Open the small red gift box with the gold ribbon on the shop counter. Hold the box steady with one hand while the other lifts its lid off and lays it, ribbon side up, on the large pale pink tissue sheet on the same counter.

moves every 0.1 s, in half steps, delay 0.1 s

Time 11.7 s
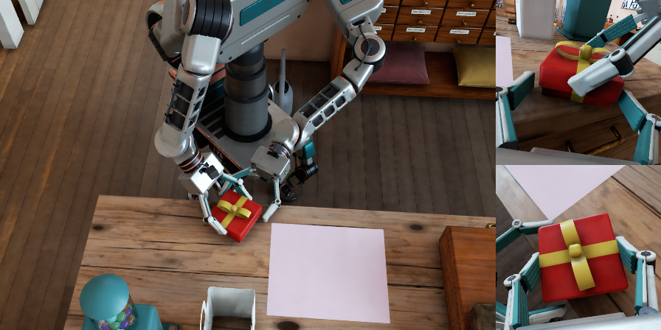C554 R488836452555575464445500416108e477710501 L494842461448514416415500553124e587805569

hold
R502498500
R500486500
R500474500
R500474500
hold
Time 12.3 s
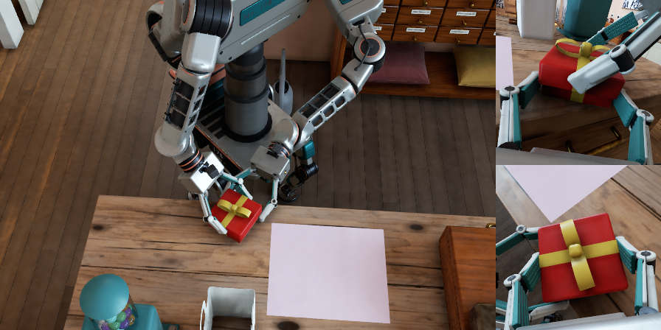C554 R488835452555575464445500416108e477709502 L494842461448514416415500552111e587805569

hold
hold
hold
L500500500500500500485
hold
hold
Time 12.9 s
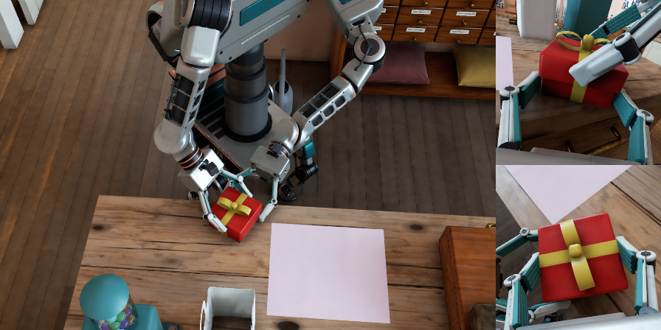C554 R489833452555575464445500416108e477708504 L494842461448514416415500552111e587805569

hold
hold
hold
L500500500500500500495
hold
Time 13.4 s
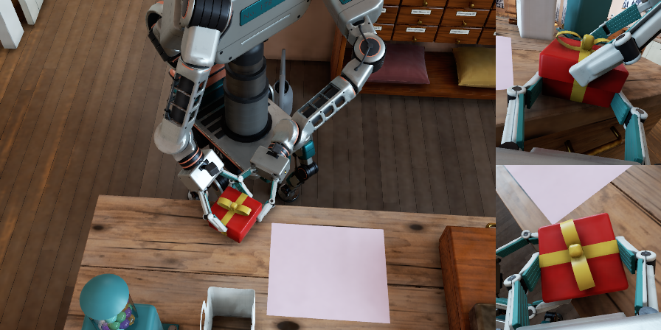C554 R489833452555575464445500416108e477708504 L494842461448514416415500552099e587805569

hold
R500482500e488482517
R502460498e483468534
R511434489500494500500e473454551
R526420473500486502500e477456552
R549436449500474502500e496484522
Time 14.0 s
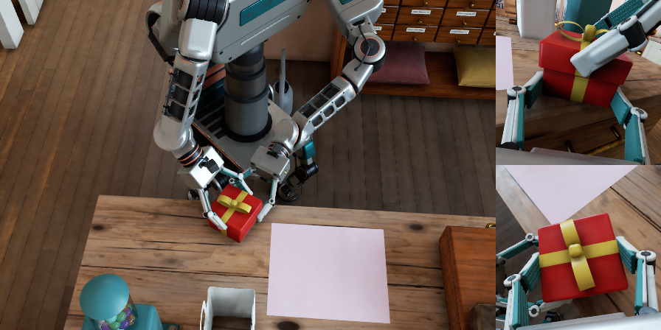C554 R489828452555575464445500416108e475704508 L494842461448514416415500552099e587805569

R571464429500464500500e520520482
R590490415500456500500e537550450
R599506408500454500500e544568433
R603514407498456498500e543578427
R608518409498458498500e543586427
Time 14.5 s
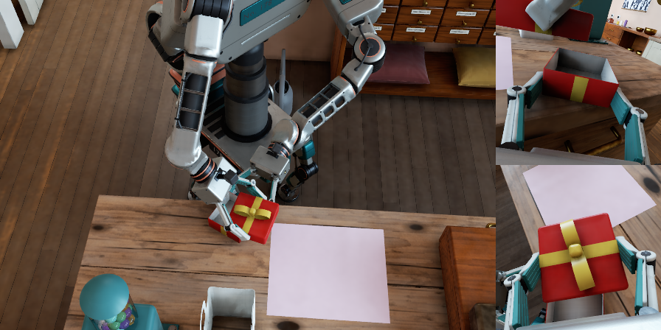C554 R502821439561576479467500406108e478707506 L494842461448514416415500552099e587805569

R610524413498462498500e541592430
R612530417498466498500e546600433
R607544423498470498500e548612437
R600558432498474498500e544618441
R576574450498482498500e539612452
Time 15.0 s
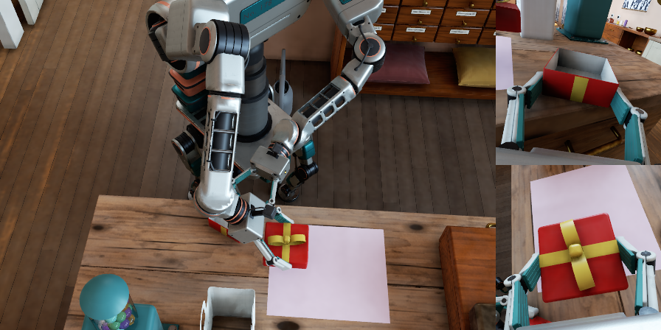C554 R523825421565576495493500400108e487725492 L494842461448514416415500552099e587805569

R549578467e539598468
R525566484500496498500e532574483
R509548493e525552491
R504528498
R500516500
